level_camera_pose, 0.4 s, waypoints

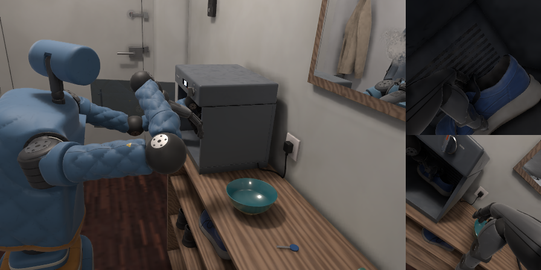R -52 408 957, 10 99 3, 95 -10 30, 96, tips 17 -13 122, 29 106 123, 6 107 125, -18 107 121. L 150 535 1321, 39 92 7, -90 39 -16, 71, tips 18 -1 125, 28 -92 127, 6 -86 124, -16 -89 121. Camera 1429, 2 39 92, 100 -5 0
R487602489510599503595490530096t500500500i500500500m500500500r500500500 L538634580539592507410539484071t500500500i500500500m500500500r500500500

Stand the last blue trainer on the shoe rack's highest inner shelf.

L529632576545589509413546482055t499489501i500501500m500505500r500504500
